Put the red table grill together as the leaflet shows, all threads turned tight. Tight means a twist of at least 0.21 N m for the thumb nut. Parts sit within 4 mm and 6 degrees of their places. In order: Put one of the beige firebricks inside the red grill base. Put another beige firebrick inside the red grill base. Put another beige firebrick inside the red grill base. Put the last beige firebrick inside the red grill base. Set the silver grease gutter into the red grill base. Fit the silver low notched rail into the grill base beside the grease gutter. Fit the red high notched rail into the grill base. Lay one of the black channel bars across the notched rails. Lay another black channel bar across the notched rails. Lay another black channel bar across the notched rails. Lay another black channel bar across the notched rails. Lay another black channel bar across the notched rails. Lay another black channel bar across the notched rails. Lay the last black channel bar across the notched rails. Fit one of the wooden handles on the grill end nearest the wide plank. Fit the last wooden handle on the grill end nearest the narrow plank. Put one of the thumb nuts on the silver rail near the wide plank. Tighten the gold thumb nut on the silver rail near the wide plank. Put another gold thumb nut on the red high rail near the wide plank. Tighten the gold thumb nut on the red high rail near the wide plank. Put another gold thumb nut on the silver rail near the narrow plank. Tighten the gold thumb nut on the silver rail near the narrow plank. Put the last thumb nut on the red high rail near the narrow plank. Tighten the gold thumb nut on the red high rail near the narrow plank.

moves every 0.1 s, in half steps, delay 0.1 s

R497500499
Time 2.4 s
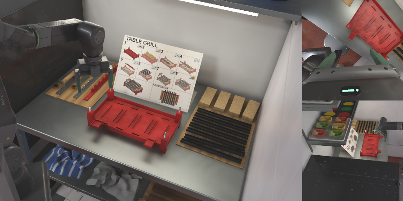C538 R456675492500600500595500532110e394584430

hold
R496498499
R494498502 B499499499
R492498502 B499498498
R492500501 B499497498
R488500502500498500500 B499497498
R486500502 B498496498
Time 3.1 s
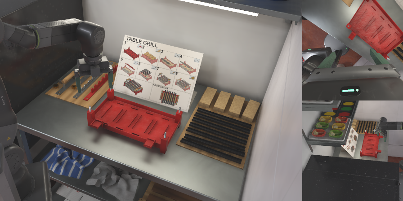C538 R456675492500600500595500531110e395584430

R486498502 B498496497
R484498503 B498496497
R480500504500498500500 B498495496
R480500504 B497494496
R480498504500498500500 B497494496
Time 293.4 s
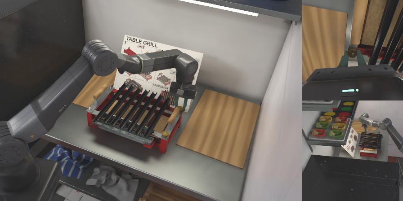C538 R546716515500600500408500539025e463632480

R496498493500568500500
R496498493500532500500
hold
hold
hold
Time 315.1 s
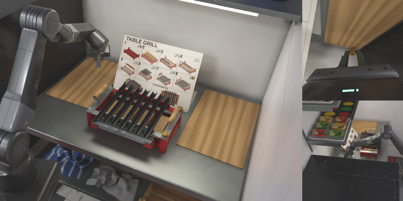C538 R443706597487577563402500480025e411607494

R500474392500494500500
R500474392498494501500
R500472392498494501500
R500472392500494500500
R500474392500494500500
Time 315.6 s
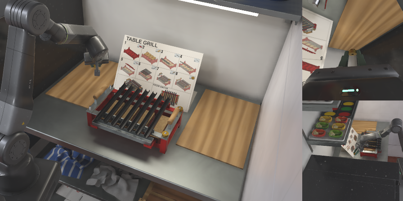C538 R444698566484576563403500475025e409594473

R500474392498494501500
R500474392498494501500
R500474392500494500500
R500478392500494500500
R502486390
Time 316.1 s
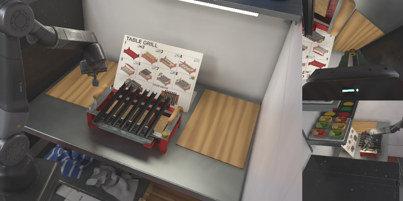C538 R444692540481576562404500471025e404587453

R502494390498494501500
R501512394500494500500
R502532403500494500500
R499554427498494501500
R500568454
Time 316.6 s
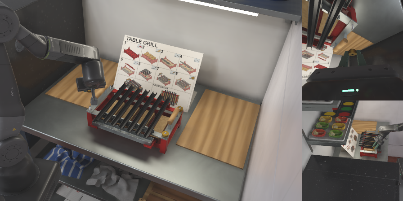C538 R445698514478576561406500466025e402585444

R501560479500496500500
R500538494
R499520498
R497510499
R498504501
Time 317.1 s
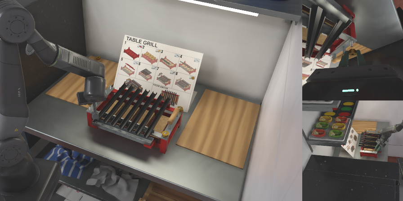C538 R445708511477576561407500464025e409587449

R498502501
hold
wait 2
R499508498497500499500
R501516497
R500518500
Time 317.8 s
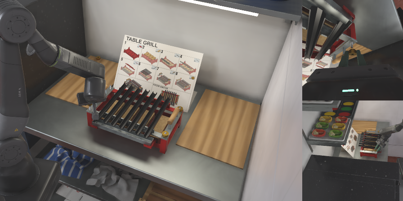C538 R445709511477577560407500464025e411587450

R500514500
R497508499
hold
hold
R498508501
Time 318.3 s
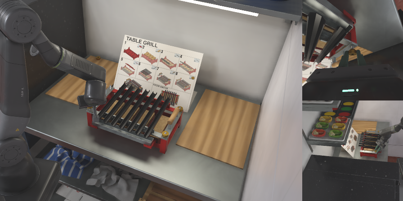C538 R445712511478577560406500465025e412588451

R498516501
R498512501
R497504499
hold
hold
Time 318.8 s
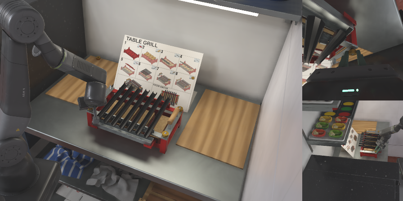C538 R445714511478577560406500465025e414589452

R497504499500500500511
hold
hold
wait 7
R500500500
hold
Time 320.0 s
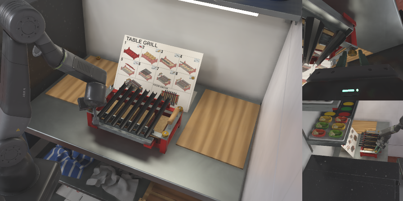C538 R445715511478577560406500465036e415589453

R498500501
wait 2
R497500499485500494500
R497502499472500490500
R498502501467500488500
R499502498464500487500
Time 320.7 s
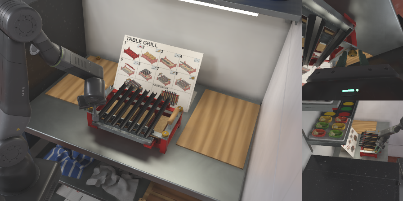C538 R445715511481585549407500464036e409588454

R499500498464500487500
R499500498466502486500
R499500498466502486500
R499500498466500486500
R499498498466500486500
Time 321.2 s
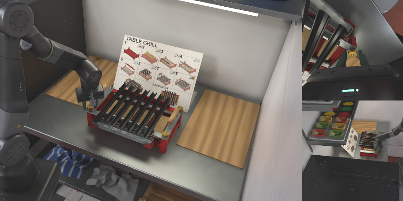C538 R445715510493598519406500465036e404588459

R499498496468494487500
R499498496480456490500
R501500497492416494500
R499500498499396498500
R499500498501394502500
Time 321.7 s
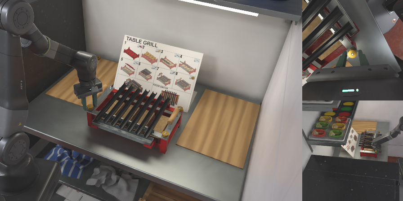C538 R445715510501600500429500430036e403589463

R499498498501394502500
R499500498500392500500
R497500499500392500500
R497498499500394500500
R500498500500394500500
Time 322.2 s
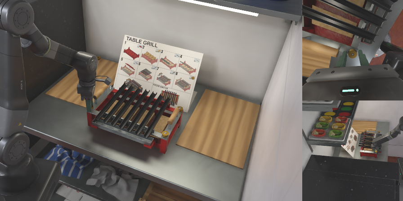C538 R445715510500600500521500402036e403589463

R499500498500392500500
R499500498500392500500
R497498499500394500500
R498498501500394500500
R500500500500392500500
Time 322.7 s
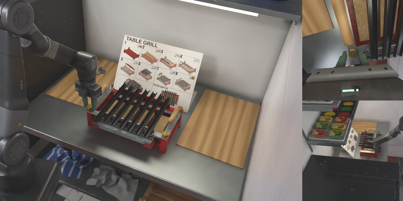C538 R445715510500600500593500464036e403589463

R499500498500392500500
R499498498500392500500
R497498499500394500500
R499500498502394499500
R499500498502392499500
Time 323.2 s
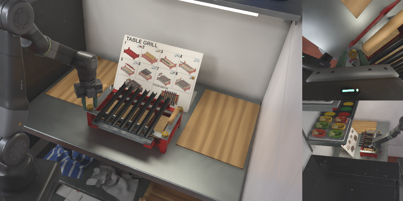C538 R445715510500600500581500559036e403589463

R499498498499392498500
R498498501499392498500
R498500501500394500500
R499500498500394500500
R499500498500400500464
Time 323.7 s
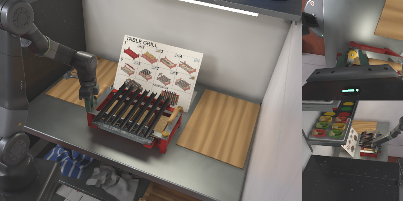C538 R445715510500600500494500600036e403589463

R499498498500432500500
R499498498500470500500
hold
hold
R498498501500498500500
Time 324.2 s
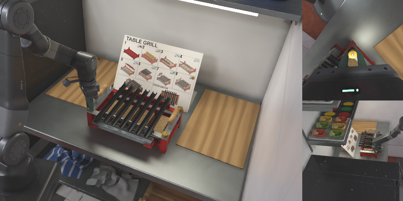C538 R445715510500600500455500589025e403589463

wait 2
R498498501500544500500
R498498501500590500500
R498498501500610500500
R498498501500612500500
R498498501500612500500
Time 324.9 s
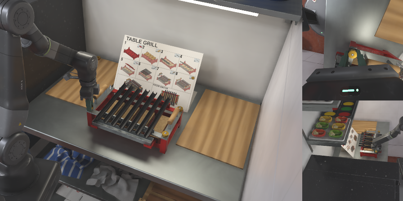C538 R445715510500600500536500593025e403589463

R497498499500614500500
R497498499500614500500
R497498499500612500500
R497498499500612500500
R497498499500612500500
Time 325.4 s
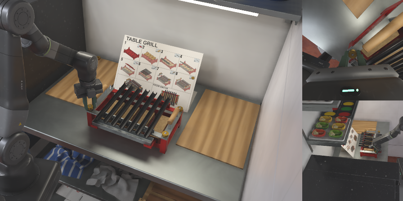C538 R445715510500600500597500526025e403589463

R497498499500612500500
R497498499500612500500
R497498499500612500500
R497498499500612500500
R497498499500612500500
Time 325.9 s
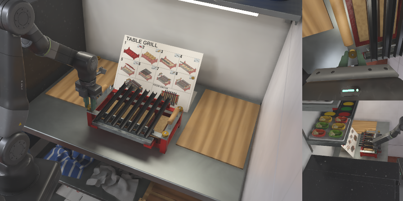C538 R446715510500600500571500430025e403589463

R497498499500612500500
R497498499500612500500
R496498499500612500500
R496498499500612500500
R496498499500612500500
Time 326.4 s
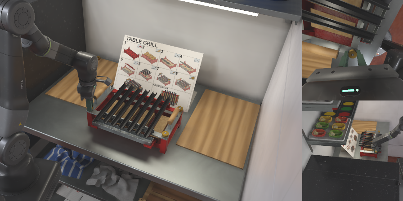C538 R446715510500600500475500403025e403589463

R496498499500612500500
R496498499500612500500
R496498501500612500500
R498498501500612500500
R498496501502612499500
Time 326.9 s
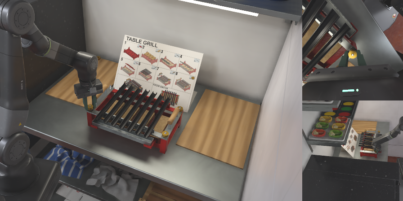C538 R446715510500600500404500473025e403589463

R498496501502606499511
R498496501500570500500
R498496501500532500500
hold
hold
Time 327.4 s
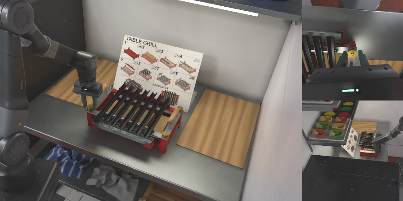C538 R445715510500600500404500526036e403589463

hold
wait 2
R497500499500454500500
R497500499500408500500
R499500498500390500500
R499500498500388500500
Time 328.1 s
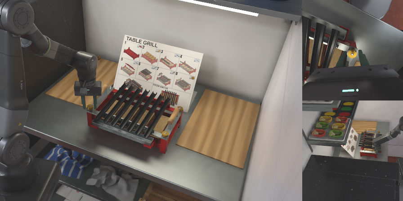C538 R445715510500600500404500473036e403589463

R499498498500388500500
R498498501500388500500
R500498500500388500500
R499500498500388500500
R499500498500388500500
